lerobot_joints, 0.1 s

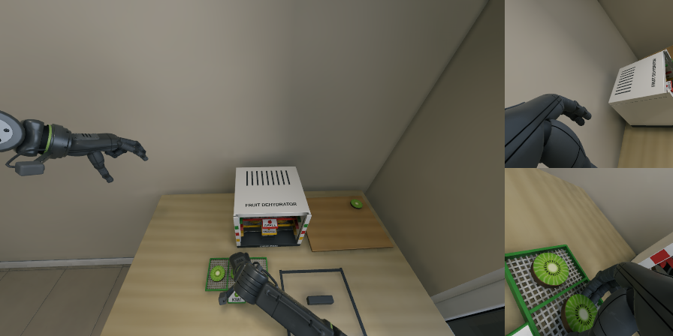R joints 4 11 -54 103 -12 -66 38, 367 43 25, 0 0 -100, 93 36 0, 42, tips 13 9 104, 20 63 105, 5 63 105, -9 34 50, -18 34 46. L joints 92 83 -78 111 111 -56 -20, 482 297 422, 14 -15 -98, -68 70 -21, 77, tips 13 6 104, 20 -84 105, 5 -84 105, -8 -33 55, -18 -33 50. Torso joints 920. Base. Camera 136 -1 718, 74 -3 -67, -4 -100 0
{"right_j1.pos": 4.3, "right_j2.pos": 10.6, "right_j3.pos": -54.2, "right_j4.pos": 102.9, "right_j5.pos": -12.1, "right_j6.pos": -66.4, "right_j7.pos": 38.0, "right_grip.pos": 52, "right_thumb_x.pos": 13.1, "right_thumb_y.pos": 8.9, "right_thumb_z.pos": 104.2, "right_index_x.pos": 20.1, "right_index_y.pos": 63.2, "right_index_z.pos": 105.0, "right_middle_x.pos": 5.4, "right_middle_y.pos": 63.5, "right_middle_z.pos": 105.3, "right_ring_x.pos": -8.6, "right_ring_y.pos": 34.4, "right_ring_z.pos": 50.4, "right_little_x.pos": -18.1, "right_little_y.pos": 33.6, "right_little_z.pos": 45.8, "left_j1.pos": 92.2, "left_j2.pos": 82.9, "left_j3.pos": -78.5, "left_j4.pos": 111.3, "left_j5.pos": 111.0, "left_j6.pos": -55.8, "left_j7.pos": -20.3, "left_grip.pos": 95, "left_thumb_x.pos": 13.0, "left_thumb_y.pos": 5.6, "left_thumb_z.pos": 104.5, "left_index_x.pos": 19.8, "left_index_y.pos": -83.5, "left_index_z.pos": 105.3, "left_middle_x.pos": 5.4, "left_middle_y.pos": -83.8, "left_middle_z.pos": 105.4, "left_ring_x.pos": -8.0, "left_ring_y.pos": -33.4, "left_ring_z.pos": 55.4, "left_little_x.pos": -18.0, "left_little_y.pos": -32.6, "left_little_z.pos": 49.7, "t1.pos": 920.2, "forward.pos": 0.0, "left.pos": 0.0, "turn_left.pos": 0.0}

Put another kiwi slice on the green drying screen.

{"right_j1.pos": 4.5, "right_j2.pos": 10.5, "right_j3.pos": -54.2, "right_j4.pos": 102.2, "right_j5.pos": -12.1, "right_j6.pos": -65.9, "right_j7.pos": 38.0, "right_grip.pos": 34, "right_thumb_x.pos": 13.5, "right_thumb_y.pos": 13.5, "right_thumb_z.pos": 104.1, "right_index_x.pos": 19.9, "right_index_y.pos": 61.4, "right_index_z.pos": 105.1, "right_middle_x.pos": 5.3, "right_middle_y.pos": 61.1, "right_middle_z.pos": 104.7, "right_ring_x.pos": -8.7, "right_ring_y.pos": 34.5, "right_ring_z.pos": 50.3, "right_little_x.pos": -17.7, "right_little_y.pos": 33.6, "right_little_z.pos": 45.7, "left_j1.pos": 92.2, "left_j2.pos": 82.9, "left_j3.pos": -78.5, "left_j4.pos": 111.3, "left_j5.pos": 111.0, "left_j6.pos": -55.8, "left_j7.pos": -20.3, "left_grip.pos": 95, "left_thumb_x.pos": 13.2, "left_thumb_y.pos": 6.2, "left_thumb_z.pos": 104.1, "left_index_x.pos": 19.8, "left_index_y.pos": -84.3, "left_index_z.pos": 105.3, "left_middle_x.pos": 5.4, "left_middle_y.pos": -84.2, "left_middle_z.pos": 105.4, "left_ring_x.pos": -8.0, "left_ring_y.pos": -33.7, "left_ring_z.pos": 54.8, "left_little_x.pos": -18.0, "left_little_y.pos": -32.9, "left_little_z.pos": 49.7, "t1.pos": 920.2, "forward.pos": 0.0, "left.pos": -0.1, "turn_left.pos": 0.0}
